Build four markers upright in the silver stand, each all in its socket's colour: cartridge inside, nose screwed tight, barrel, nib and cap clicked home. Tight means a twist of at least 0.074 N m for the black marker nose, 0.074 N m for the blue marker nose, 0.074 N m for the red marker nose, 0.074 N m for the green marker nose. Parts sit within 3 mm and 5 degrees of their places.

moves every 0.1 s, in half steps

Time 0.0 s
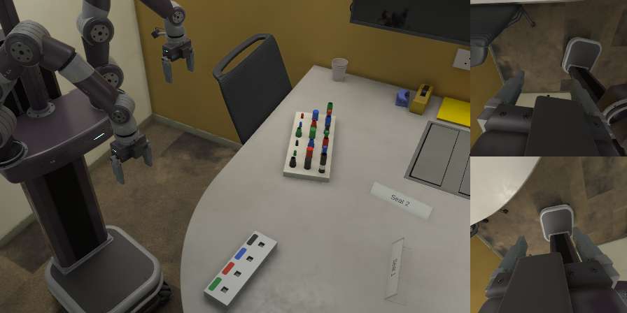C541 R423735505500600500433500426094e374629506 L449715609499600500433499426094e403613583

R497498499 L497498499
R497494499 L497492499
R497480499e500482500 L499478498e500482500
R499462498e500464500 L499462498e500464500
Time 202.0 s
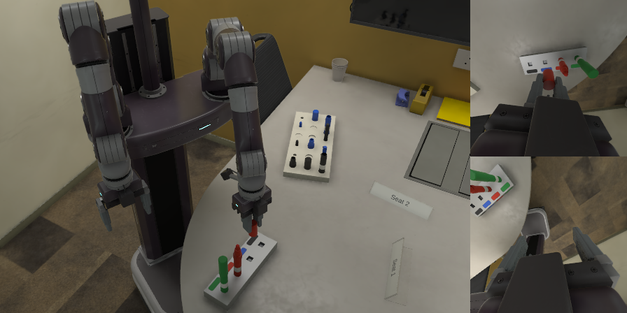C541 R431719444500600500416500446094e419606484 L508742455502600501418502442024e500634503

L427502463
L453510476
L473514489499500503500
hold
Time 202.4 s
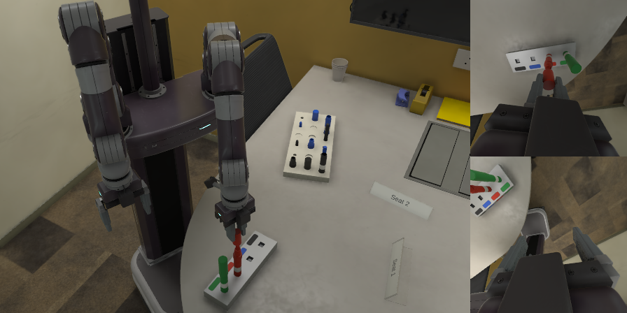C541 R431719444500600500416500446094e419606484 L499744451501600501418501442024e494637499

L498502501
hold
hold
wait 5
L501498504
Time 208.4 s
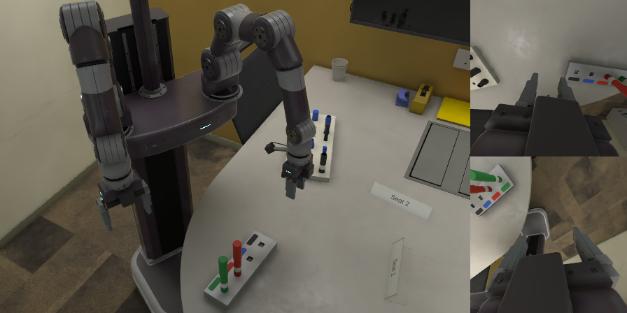C541 R431719445500600500416500446094e418606484 L545750499500600500440500420042e524630521

L564508595502488499500
L562510596502488499500
L560508597502488499500
L557508599502488499500
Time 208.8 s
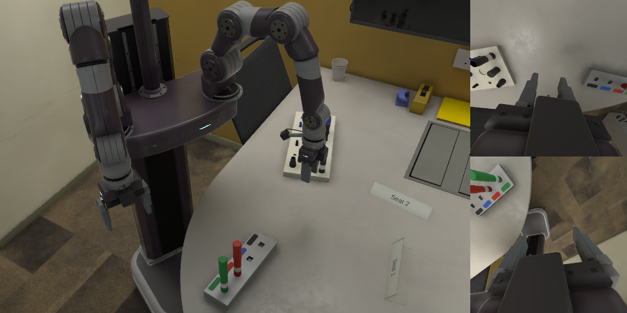C541 R431719445500600500416500446094e418606484 L558751518500600500447500415042e534630532

L554508601502488499500
L551508601502488499500
L549508602502488499500
L546508604503488498500
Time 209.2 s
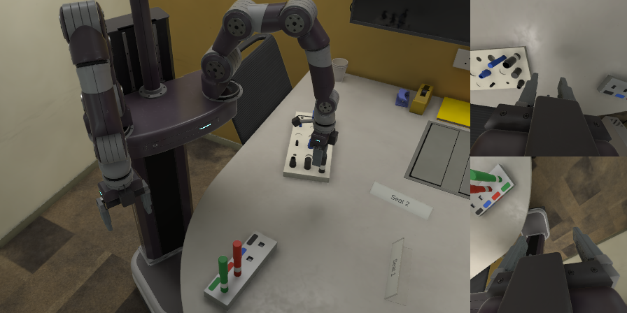C541 R431719445500600500416500446094e419606484 L568753539499600499455499411042e542632546

L544508605503488498500
L543508606502488499500
L538508607502488499500
L537508608502488499500
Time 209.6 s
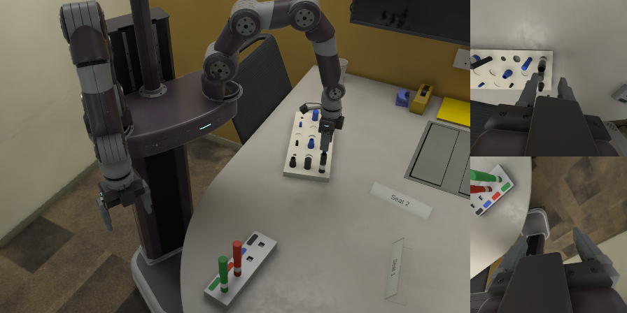C541 R431719445500600500416500446094e419606484 L577755561500600500463500407042e548634560

L532508609502488499500
L530508610502488499500
L529508611502486499500
L524508611503486501500
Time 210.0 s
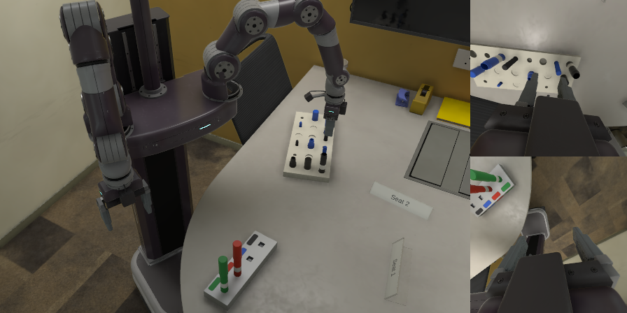C541 R431719445500600500416500446094e419606484 L584757583500600499472499404042e551638575

L522506611504488499500
L520508612503488498500
L519508610502488499500
L514510606502488499500
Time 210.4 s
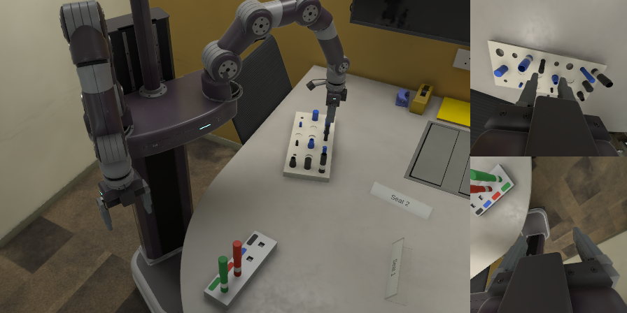C541 R431719445500600500416500446094e419606484 L588759606500600500480500402042e552644589

L509514593502488499500
L507518575502488499500
L505518547502490499500
L501516523502494499500
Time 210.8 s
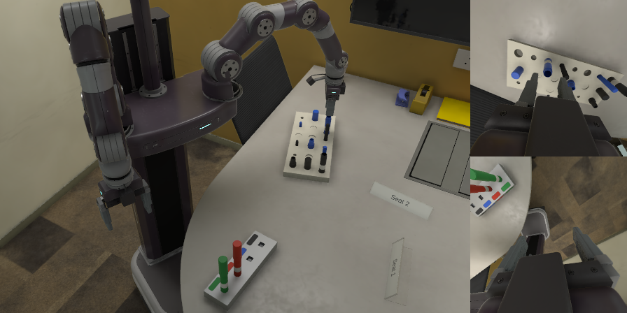C541 R431719445500600500416500446094e419606484 L590763619500600500488500401042e552651598

L498510508502496499500
L499502503
hold
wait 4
L498498497
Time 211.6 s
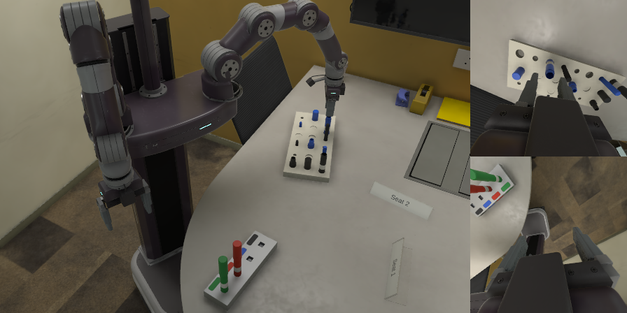C541 R431719445500600500416500446094e419606484 L590764620500600500489500401042e552652599

hold
L496498498
hold
hold
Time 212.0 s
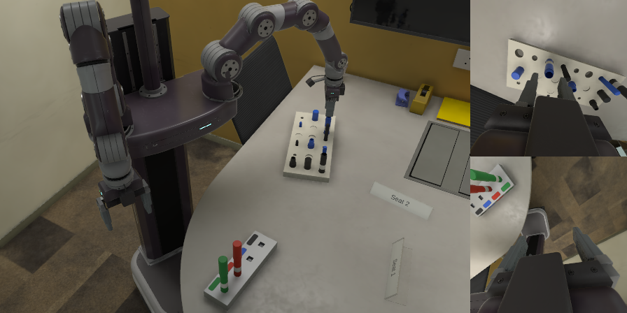C541 R431719445500600500416500446094e419606484 L590764619500600500489501401042e552652599

L499504498
L499512498
L499522498498500501500
L499524498
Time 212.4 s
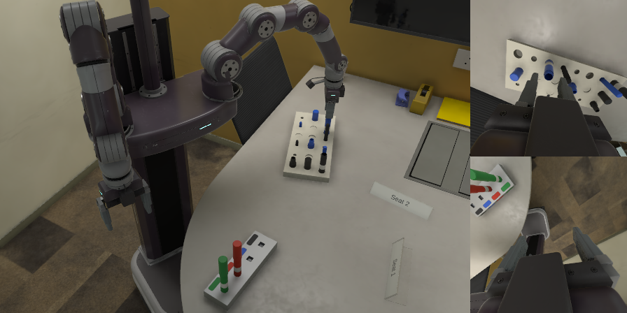C541 R431719445500600500416500446094e419606484 L590767619500600500489500401042e552655599

L499522498
L499514498
L497508499
hold
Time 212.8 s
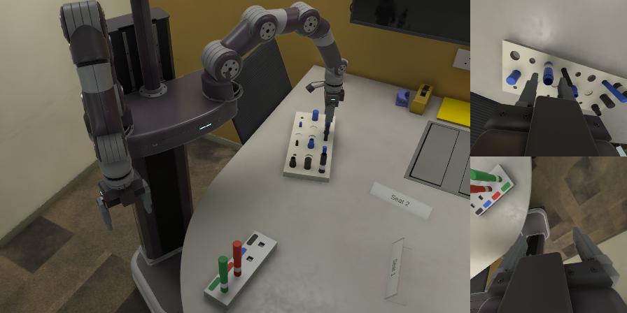C541 R431719445500600500416500446094e419606484 L590770619500600500489500401042e553658599

hold
L497496499500500500460
L497498499500500500460
L499498498500500500476
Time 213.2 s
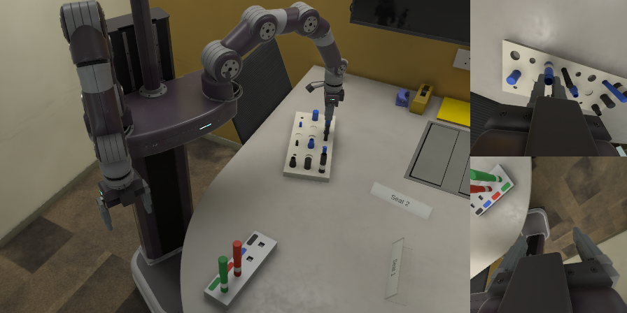C541 R431719445500600500416500446094e419606484 L590770619500600500489500401018e553658599

hold
hold
hold
L497488499
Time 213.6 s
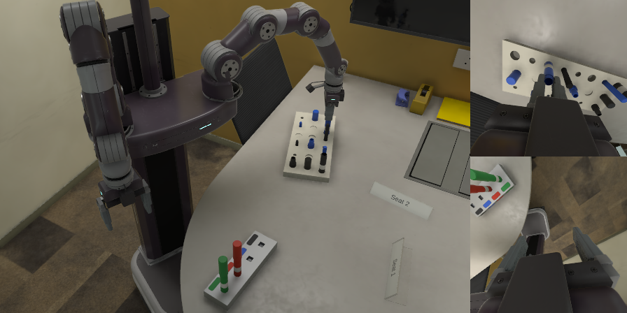C541 R431719445500600500416500446094e419606484 L590770619499600500489500401018e553658599

L497476499
L498462501
L497452499
L498436497
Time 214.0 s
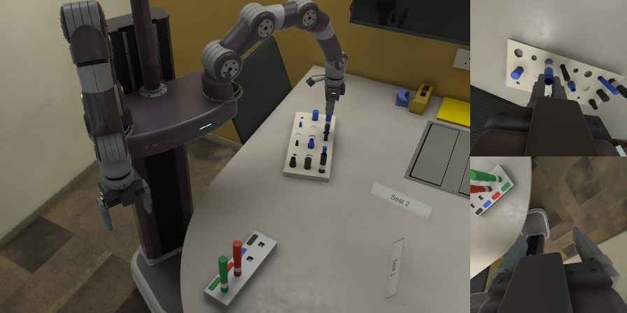C541 R431719445500600500416500446094e419606484 L590762619500600500489500401018e552652599

L499422491500502500500
L497406478500506500500
L494402463498510501500
L491418436499512503500
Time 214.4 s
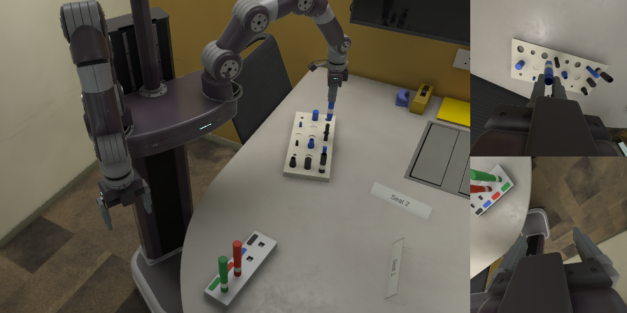C541 R431719445500600500416500446094e419606484 L589743614500600500484500401018e547638594

L489440411499514503500
L485468395500514500500
L481490390498514501500
L476500386498514501500
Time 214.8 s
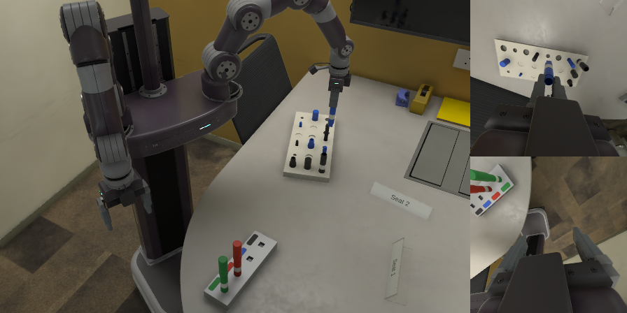C541 R431719445500600500416500446094e419606484 L586738592500600501475501403018e544628581

L475502387498514501500
L472500386497516499500
L469500386497516499500
L466500388498514501500
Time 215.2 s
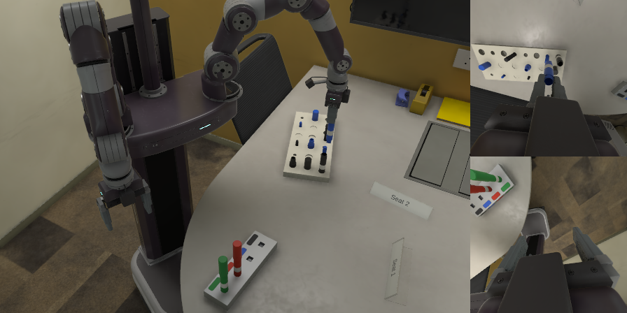C541 R431719445499600500416500446094e419606484 L580738569500600501465501406018e541624568

L461502391498514501500
L458500391498516501500
L455500390497516499500
L452500393497514499500
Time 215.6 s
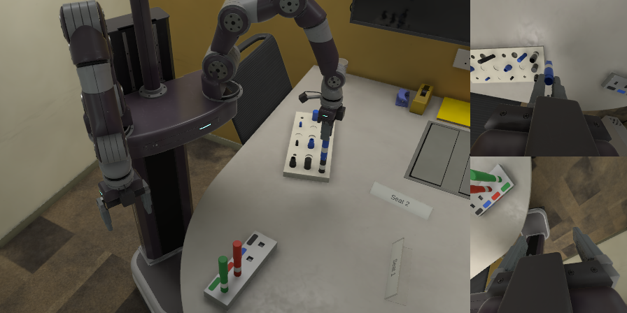C541 R431719445499600500416500446094e419606484 L572739546500600501455501411018e538622555

L451500395498514501500
L447502396498514501500
L442502397498514501500
L440500400498514501500
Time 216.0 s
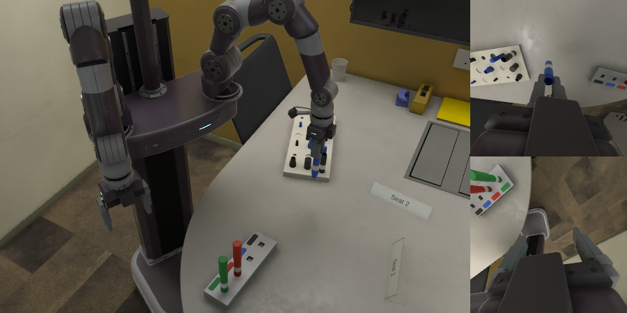C541 R431719445499600500416500446094e419606484 L561739525500600502446501416018e532621542

L439500402498516501500
L435500404498516501500
L431502404497516502500
L427502407497514502500
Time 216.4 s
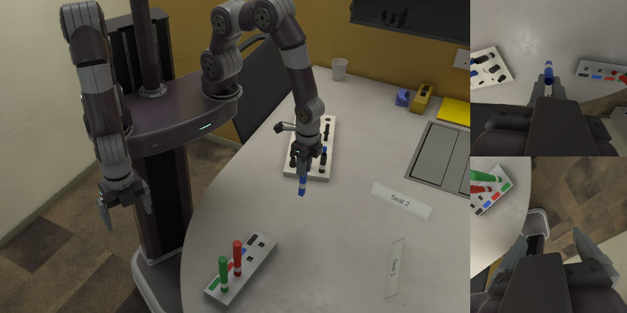C541 R431719445500600500416500446094e419606484 L548739505500600501437501422018e524622531

L427500409498514501500
L426500412498514501500
L425500413498514501500
L420502417498514501500
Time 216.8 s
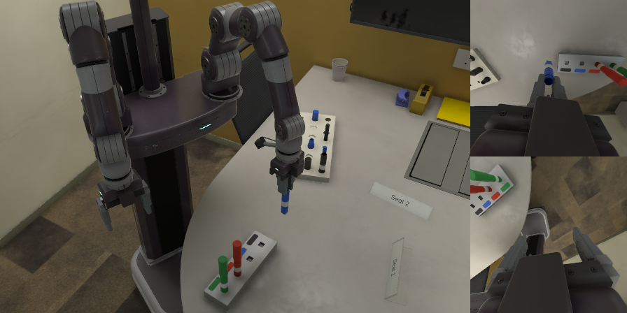C541 R431719445500600500416500446094e419606484 L533739487501600502430502429018e515623520

L418502418498514501500
L415502420498512501500
L417504423497510502500
L428508435
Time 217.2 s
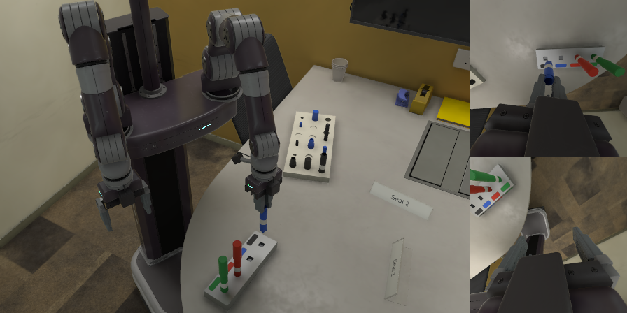C541 R431719444500600500416500446094e419606484 L516740470501600501425501434018e505627511

L439512449
L460516469
L479518483
hold
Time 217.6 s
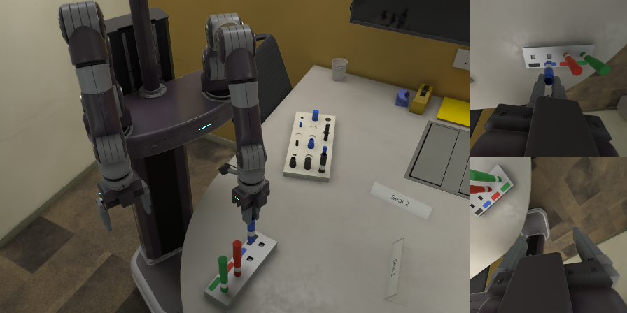C541 R431719444500600500416500446094e419606484 L509744464500600501425501434018e501631506

L497502499
hold
hold
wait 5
L501498504
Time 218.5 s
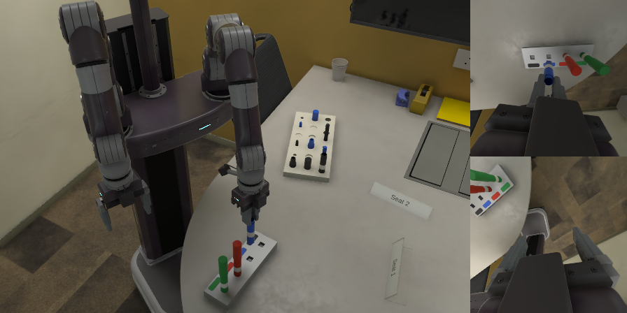C541 R431719444500600500416500446094e419606484 L509744464500600500425500434018e500632505

hold
hold
hold
L501508504500498500500
L501518504500496500500
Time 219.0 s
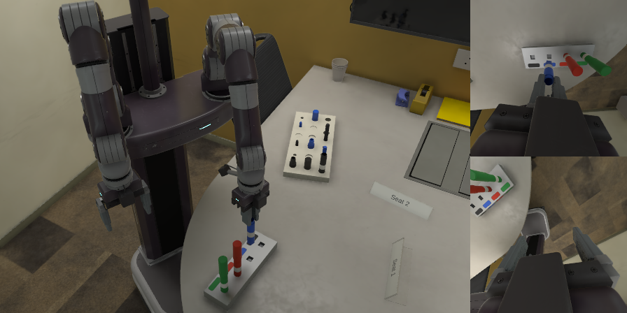C541 R431719445500600500416500446094e419606484 L509745465500600501425500434018e501632505

L499534503501488502500
L499548503501478502500
L499556503500472500500
L499554506500474500500
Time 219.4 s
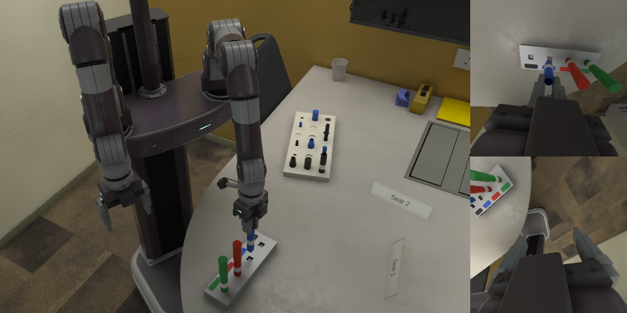C541 R431719444500600500416500446094e419606484 L509756465499600502437501423018e502639501

L499540503498484501500
L499524503498492501500
L499510503
hold
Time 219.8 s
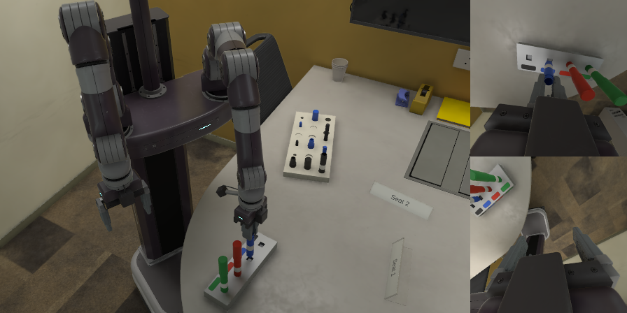C541 R431719444500600500416500446094e418606484 L509761465499600501441500419018e502644499

hold
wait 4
L500504500
L499512498
L499516498
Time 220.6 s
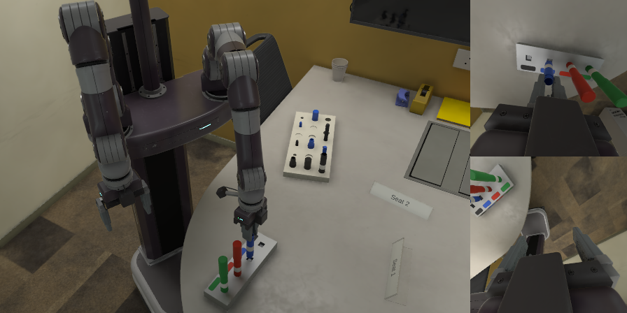C541 R431719445500600500416500446094e418606484 L509762465499600501441500419018e502645499

L500518500
L501516502
L499510503
L499508503
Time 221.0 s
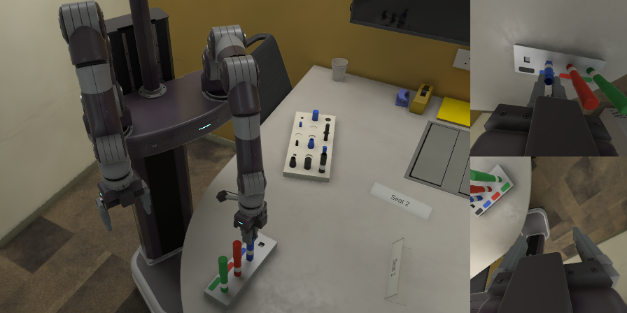C541 R431719444500600500416500446094e418606484 L509765464499600501441500419018e502647498

hold
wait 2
L499502503
hold
hold
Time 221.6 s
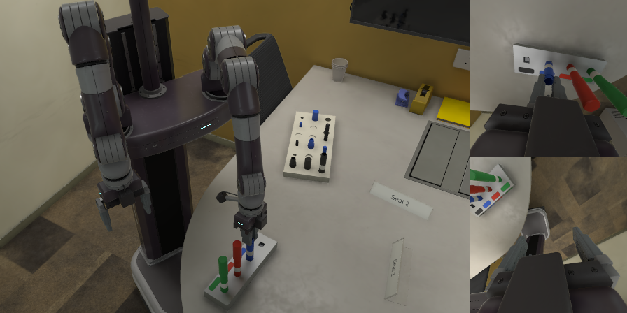C541 R431719445500600500416500446094e419606484 L508766464499600501441500419018e502648497

L499506503
L499510503
L499516503
L499520503
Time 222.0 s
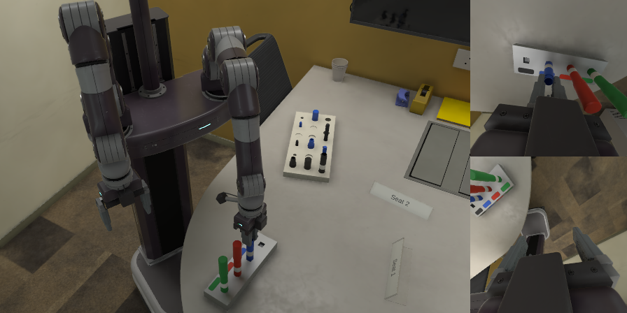C541 R431719445500600500416500446094e419606484 L508767464499600501441500419018e502649497

L501522504
L499522503
L499526503
L501530504
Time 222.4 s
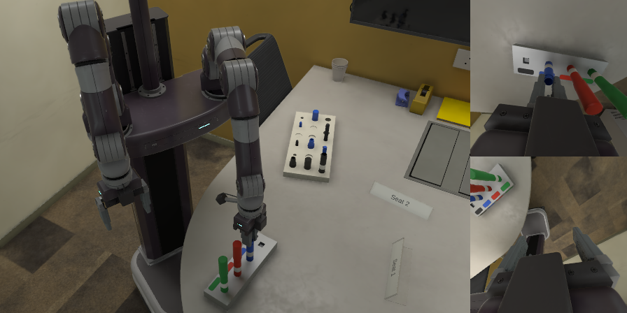C541 R431719445500600500416500446094e419606484 L508767464499600501441501419018e502650497

hold
L501532504
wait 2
L499516503
L499500503
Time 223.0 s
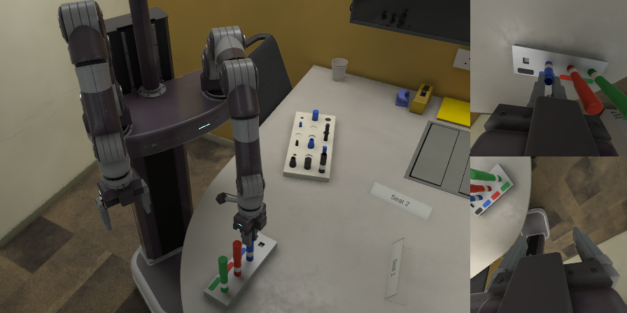C541 R431719445500600500416500446094e419606484 L508767464499600501441500419018e502650497

L499498503
L499496503501500502524
hold
hold
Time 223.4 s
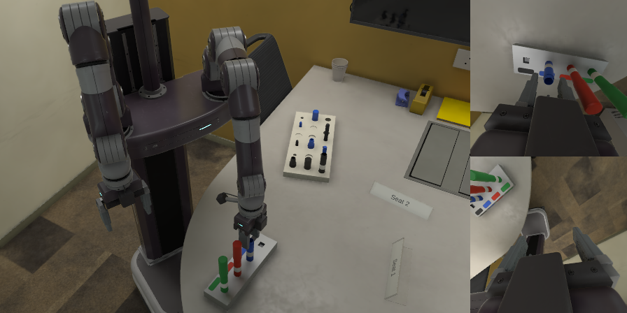C541 R431719444500600500416500446094e418606484 L508767464499600501441500419042e502649497

hold
L501498502
L501490502
L502476503500500500488
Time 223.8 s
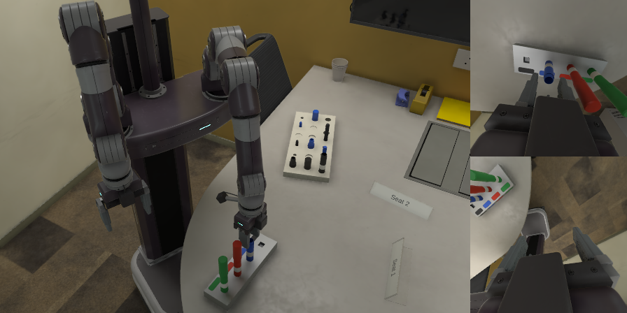C541 R431719444500600500416500446094e418606484 L509765464498600501441500419039e502648497

L514460514
L531452528
L555462545500498500500
L576478562500496500500
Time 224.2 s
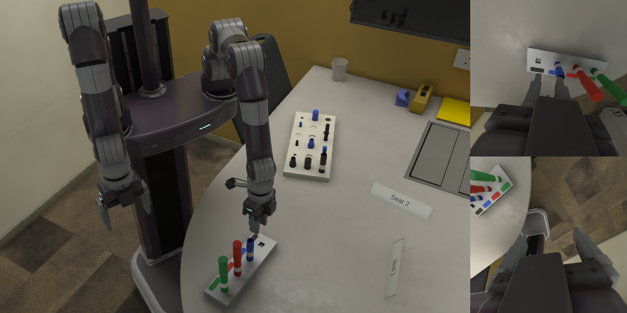C541 R431719445500600500416500446094e418606484 L517757471498600501442500419030e506640502

L586494574500494500500
L585502580502494499500
L583504584501494497500
L580504586501494497500
